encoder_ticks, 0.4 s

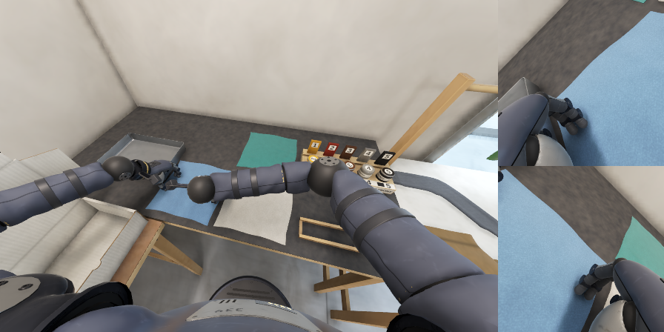R joints 71 -8 -101 88 -145 90 -76, 450 158 875, 0 0 -100, 100 -4 0, 56, tips 15 12 124, 24 81 125, 7 83 125, -10 40 66, -21 39 59. L joints 39 77 -62 110 58 -38 24, 488 358 875, 0 0 -100, -96 29 0, 57, tips 15 -11 124, 24 -82 125, 6 -82 125, -10 -40 66, -21 -39 59. Torso joints 728. Base. Head 5 50. Camera 125 6 1436, 64 6 -76, 9 -100 0
2856,1953,902,3044,399,3073,1181,56,15,12,124,24,81,125,7,83,125,-10,40,66,-21,39,59,2489,2929,1347,3294,2704,1619,2322,57,15,-11,124,24,-82,125,6,-82,125,-10,-40,66,-21,-39,59,728,0,0,2048,2104,2616

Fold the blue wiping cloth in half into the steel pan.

2854,1952,899,3044,398,3073,1183,8,17,42,119,22,64,123,6,65,123,-10,40,61,-20,39,56,2486,2929,1345,3294,2704,1622,2322,13,16,-30,121,23,-71,124,6,-71,124,-10,-40,64,-21,-39,58,728,0,0,2048,2105,2616
